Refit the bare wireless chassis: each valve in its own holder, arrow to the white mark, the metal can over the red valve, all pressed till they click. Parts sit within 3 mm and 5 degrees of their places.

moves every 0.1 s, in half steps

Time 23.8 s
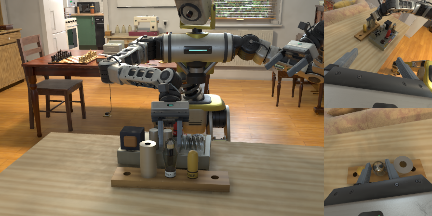C518 R506600481498569428400500502040e455564570 L598561544422556472466500594110e662576612

hold
hold
R500498500500500500460
hold
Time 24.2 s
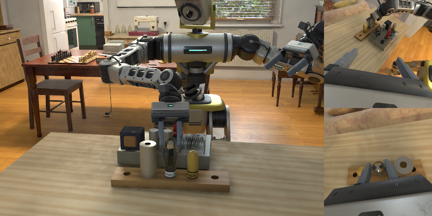C518 R506600481498569428400500502029e455564570 L598561544422556472466500594110e662576612

R500500500
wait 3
R500490500
R499474502
R501450503
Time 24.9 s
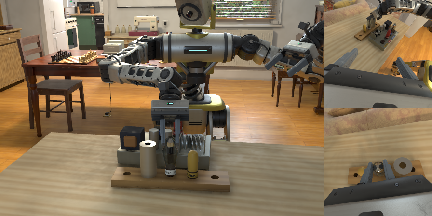C518 R506598481498569428400500502028e455563570 L598561544422556472466500594110e662576612

R501434507
R501422523500502500500
R497416542500504500500
R492418558500510500500
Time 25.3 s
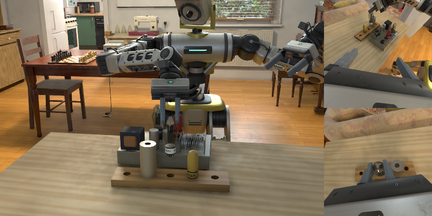C518 R506581486497569428400500504028e452556570 L598561544422556472466500594110e662576612

R486426566500518500500
R479436573502522501500
R472442578502524501500e478460515
R465450581500524500500e477466517
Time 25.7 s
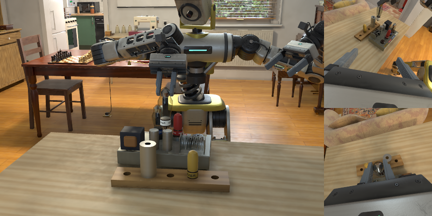C518 R502566502486569429402500519028e448548573 L598561544422556472466500594110e662576611

R461460584501524498500e473476519
R455472587503524499500e467472525
R450482589502524501500e461456536
R446500587502524501500e453450547
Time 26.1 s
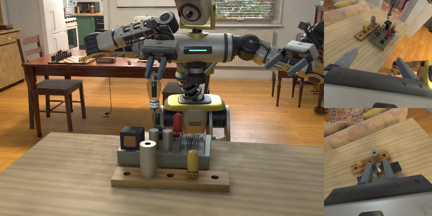C518 R492559521474569432406500535028e440541579 L598561544422556472466500594110e662576611

R444518583500524500500e454454552
R447544573500524500500e462466547
R453564558503524499500e471476539
R467574539503520499500e485492519
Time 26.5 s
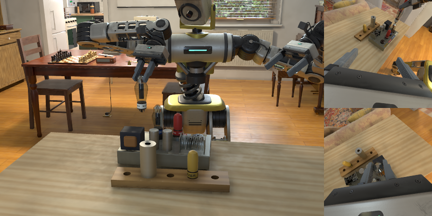C518 R481568537463569438414500551028e432533589 L598561545422556472466500594110e662576611

R480572523503514499500e495510501
R491556511502508501500
R498534503500504500500
R502516501
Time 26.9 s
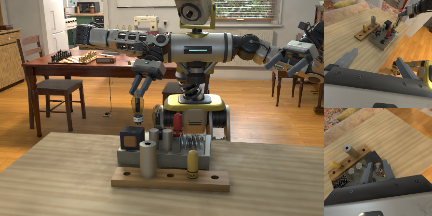C518 R478580540459569441418500557028e431536589 L598561544422556472466500594110e662576612

R500504500
hold
hold
hold
R500512500
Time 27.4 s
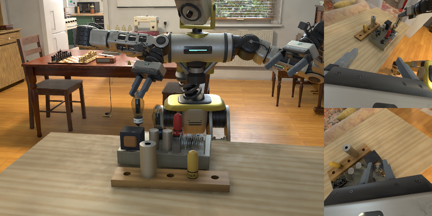C518 R478580540459569441418500557028e431536589 L598561544422556472466500594110e662576612

R500526500500498500500
R500534500
R500534500
R500534500
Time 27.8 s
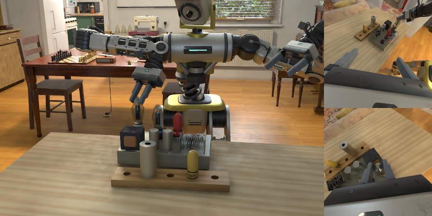C518 R478587540459569441418500557028e431539588 L598561544422556472466500594110e662576612

R500536500
R500534500
R502538501
R500540500
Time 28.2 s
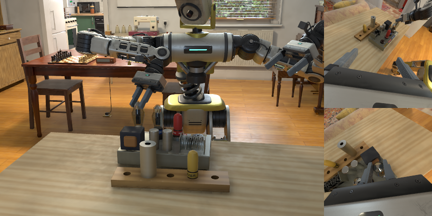C518 R478590540458567439418500557028e431541586 L598561545422556472466500594110e662576612

R500538500
R500528500
R500516500e497494505
R500504500e496490507
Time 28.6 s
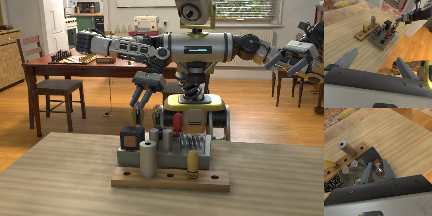C518 R478590540458567439418501557028e431541587 L598561545422556472466500594110e662576612

R500494500
R500492500
hold
hold
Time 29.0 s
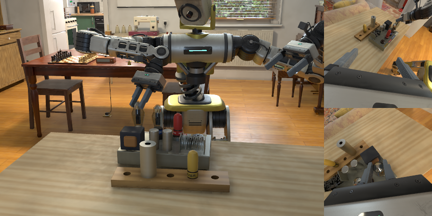C518 R478590540459569441418500557028e431540587 L598561544422556472466500594110e662576611

R500492500500500500512
hold
hold
hold
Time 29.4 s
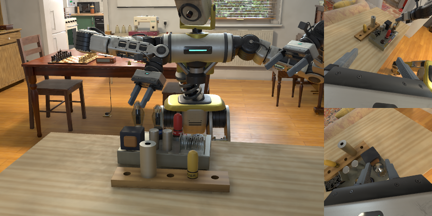C518 R478589540459569440418500557040e431540587 L598561544422556472466500594110e662576611

R502500501
R507492508
R513480517
R524466527500496500500e514462499
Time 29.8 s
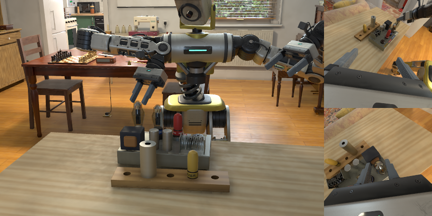C518 R480586543460569440417500556040e432538587 L598561544422556472466500594110e662576611

R536456534502492501500e525436500
R547464518502484501500e529440498
R556480490500474500500e525466493
R556496465500466500500
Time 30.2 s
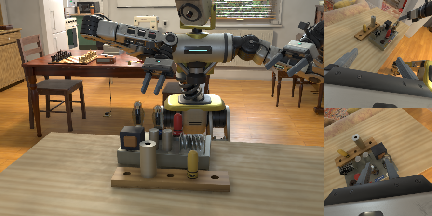C518 R491579544469569435410500543040e437527586 L598561544422556472466500594110e662576611

R554506450500464500500
R545512441500464500500
R538516434500462500500
R531520433498462499500
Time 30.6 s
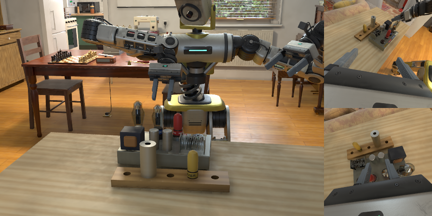C518 R501582531488570429401499516040e438531584 L598561544422556472466500594110e662576611

R527522432498462499500
R522522432500462500500
R519524430501462498500
R516526431501462498500
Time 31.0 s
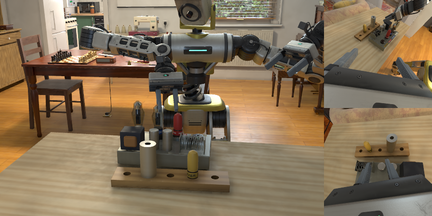C518 R506587515509570429401500487040e436537583 L598561544422556472466500594110e662576611

R515526433498464499500
R516530435498464499500
R517534438500462500500
R517536441500462500500e520512481
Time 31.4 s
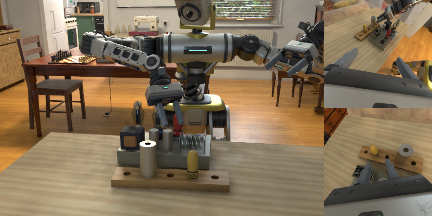C518 R510594501528570434408500460040e437542581 L598561544422556472466500594110e662576611

R521538443500464500500e524516479
R524540449498466499500e529530473
R525542457498470499500e531534474
R519534467500480500500
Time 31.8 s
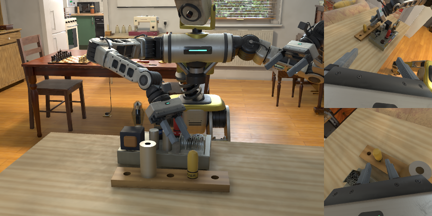C518 R515602491543569443420500439040e444547575 L598561544422556472466500594110e662576611

R513524477
R506514490500498500500
R504504498
hold
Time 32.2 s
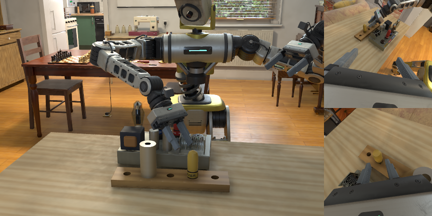C518 R517605489545570444422500438040e447550573 L598561544422556472466500594110e662576611

hold
hold
R503506495
R509514489
R517528478
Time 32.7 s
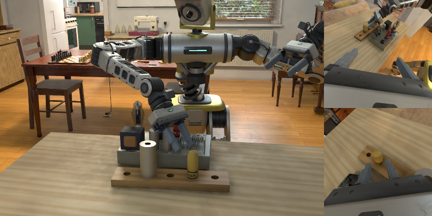C518 R518606488545570444422500438040e448551572 L598561544422556472466500594110e662576611

R524536470
R524538470
R519532474498500499500
R515522481
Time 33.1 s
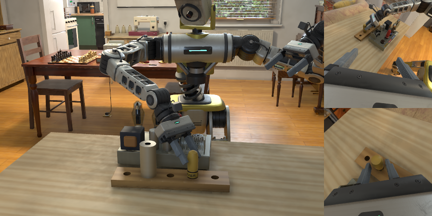C518 R523614481545569444422500438040e457558569 L598561544422556472466500594110e662576611

R510514487
R504508493
hold
hold
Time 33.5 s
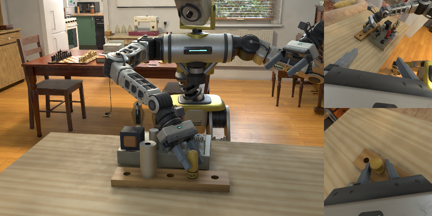C518 R524616480545569443422500438040e459560568 L598561544422556472466500594110e662576611

R500500500500500500460
hold
hold
hold
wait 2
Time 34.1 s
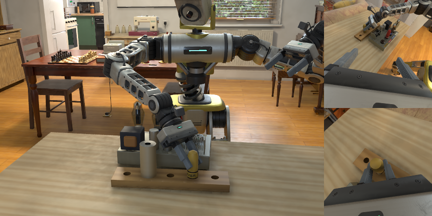C518 R524616479545569443422500438030e459560568 L598561544422556472466500594110e662576611

R500488500
R499474502
R498454503
R497442505500502500500
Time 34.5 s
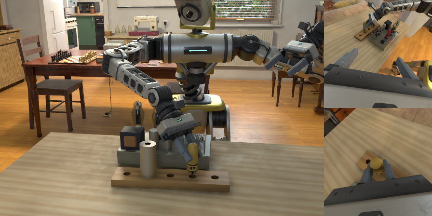C518 R524608480545569443422500438030e458556568 L598561544422556472466500594110e662576611

R489434515500508500500
R483430530500518500500
R480432539500526500500
R481436545502532501500e477428524
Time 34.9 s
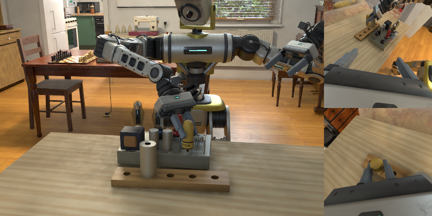C518 R521595486538569438415499448030e452544571 L598561544422556472466500594110e662576611

R485442551503534499500
R489446556501534498500
R494456563500536500500
R502464570500536500500
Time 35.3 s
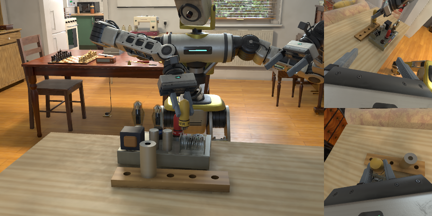C518 R518582500518569429403500475030e448532576 L598561544422556472466500594110e662576611

R510476575502534501500e516464504
R517490576502534501500e531466497
R523506573500536500500e544476488
R528520571501536498500e558486480
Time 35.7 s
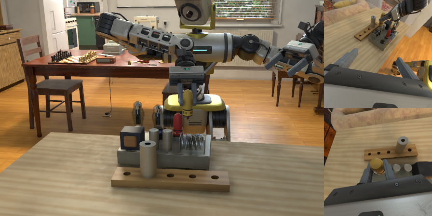C518 R522581517499568427400500501030e454525576 L598561544422556472466500594110e662576612

R531532566501534498500e569494475
R533542560502532501500
R531550550502526501500
R528552539500518500500
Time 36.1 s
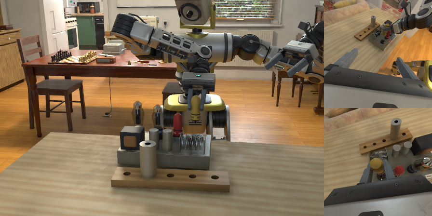C518 R529590529483569429403500523030e469526570 L598561544422556472466500594110e662576612

R518542524500510500500
R508528509
R503516502501500498500
hold
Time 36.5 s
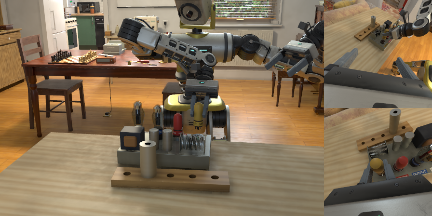C518 R531596531481569430403500526030e475530568 L598561544422556472466500594110e662576612

hold
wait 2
R500512500
R498526499
R498532499
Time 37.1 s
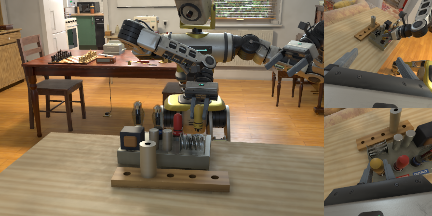C518 R531599531482569430403500525030e475531567 L598561544422556472466500594110e662576612

R500532500
R502534501
R500536500500498500500e509512496
R500532500e511512497
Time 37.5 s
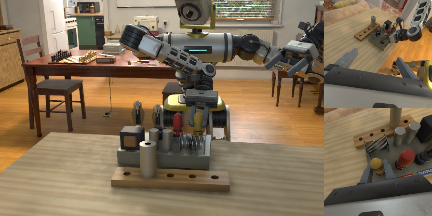C518 R531605531482569430403500525030e477535566 L598561544422556472466500594110e662576612

R500538500
R500540500
R500538500
R499528502
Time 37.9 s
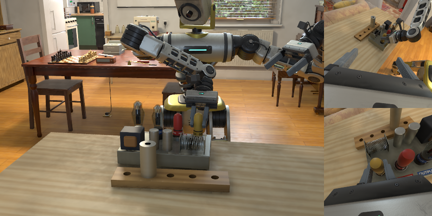C518 R531605531481566428403501525030e478535566 L598561545422556472466500594110e662576612

R499516502
R499504502
R499494502
R500492500
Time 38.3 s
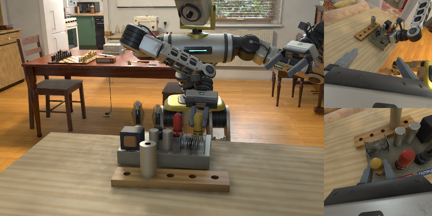C518 R531605531482568429403500525030e477535566 L598561544422556472466500594110e662577611

R500492500
hold
hold
R500492500502500501510
hold
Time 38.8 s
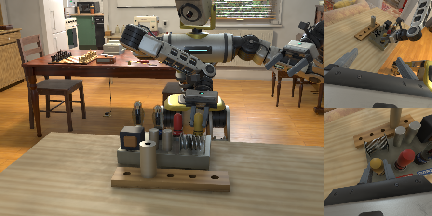C518 R531605531482569430403500525030e477535566 L598561544422556472466500594110e662576611

hold
hold
R501498505
R504488514
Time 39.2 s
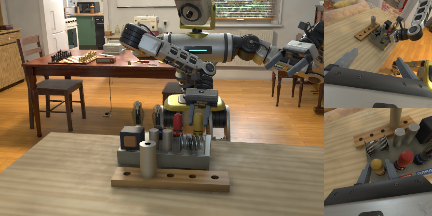C518 R531604531482569430403500525040e477534567 L598561544422556472466500594110e662576611

R506474526
R507462536
R499450527
R482440504
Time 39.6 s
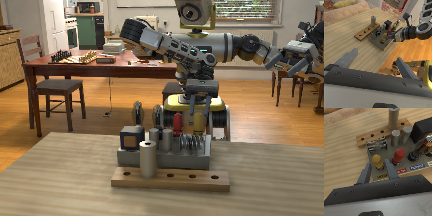C518 R532595537482569430403500525040e476529568 L598561544422556472466500594110e662576611

R460442473500500500503e448464523
R443452447
R433470432500498500507
R430488425500494500500
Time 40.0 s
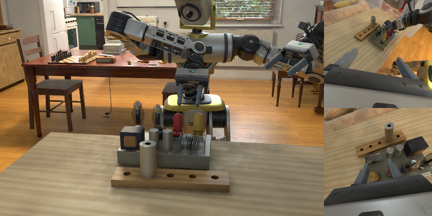C518 R520585527482569430403500524050e462524573 L598561544422556472466500594110e662576611

R430502421500490500507
R432514422500488500500e439522518
R434524426500488500500e449524517
R436532427500486500500e455530514
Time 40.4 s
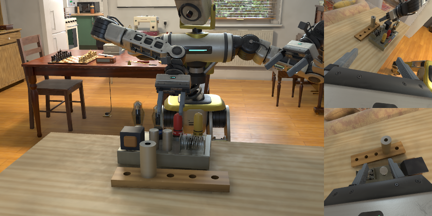C518 R507587512487569429401500517057e448529577 L598561544422556472466500594110e662576612

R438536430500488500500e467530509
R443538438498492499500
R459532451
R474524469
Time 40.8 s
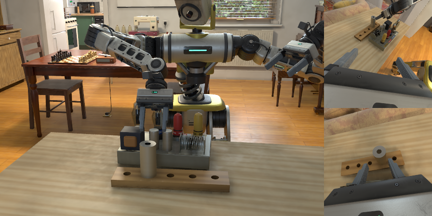C518 R493595496493569428400500510057e443536578 L598561544422556472466500594110e662576612

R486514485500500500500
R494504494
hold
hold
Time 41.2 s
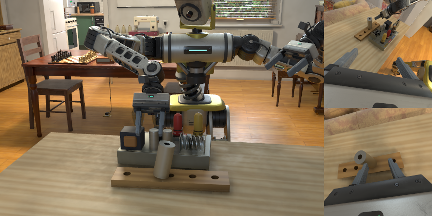C518 R491597494493569428400500509057e442537578 L598561544422556472466500594110e662576611

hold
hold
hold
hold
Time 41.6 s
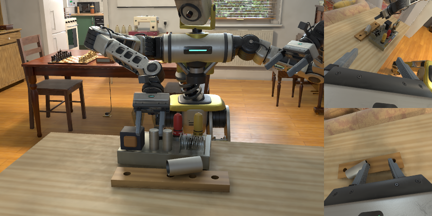C518 R491597494493569428400500509057e443537578 L598561544422556472466500594110e662576611

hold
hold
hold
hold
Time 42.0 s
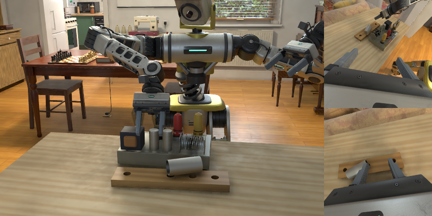C518 R491597494493569428400500509057e443537578 L598561544422556472466500594110e662576611

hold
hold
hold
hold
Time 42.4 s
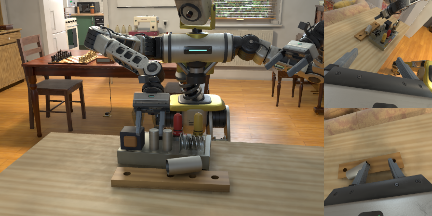C518 R491597494493569428400500509057e443537578 L598561544422556472466500594110e662576611

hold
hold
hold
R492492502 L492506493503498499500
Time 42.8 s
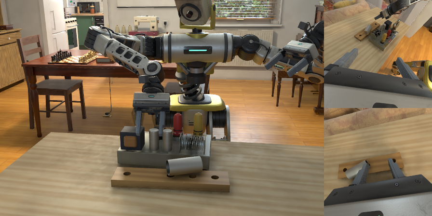C518 R491597494493569428400500509057e443537578 L598561544422556472466500594110e662576611

R480482507500496500500 L485514487506494501500
R461466512500492500500 L478520483514490503500
R446452518497488501500 L476522482520486505500
R433444524497484501500 L477520480524480507500
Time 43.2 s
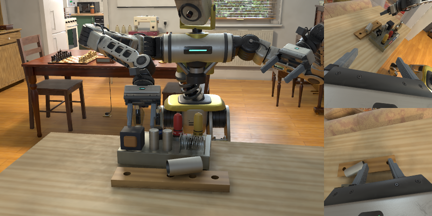C518 R485591496496569428400500505057e434535585 L594564541423557472461492592110e661577608

R427442532498482499500e435488578 L477520480527478509500
R424446540498482499500 L477520480527478509500
R424452544498482499500 L477520480527478509500
R430456543500482500500 L479520481528478507500
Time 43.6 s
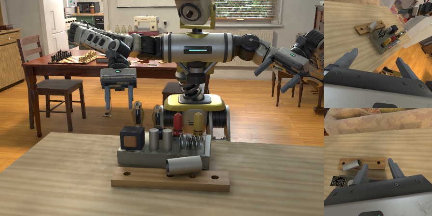C518 R466578505508567427400500490057e420535604 L588570536424558471446469578110e659578605

R438460536499484502500 L479520481528478507500
R456472525499490502500 L477520480527478509500
R473482515 L477520480527478509500
R488490505 L480520479526478508500
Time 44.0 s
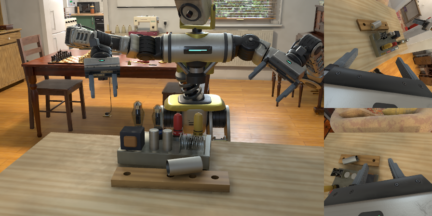C518 R456571511513567427402500482057e414539615 L583574532425560471437450560110e656579600

L480520479527478506496
R500500500500500500500 L477520480528478507500
L477520480527478509493
L479520481527478509500
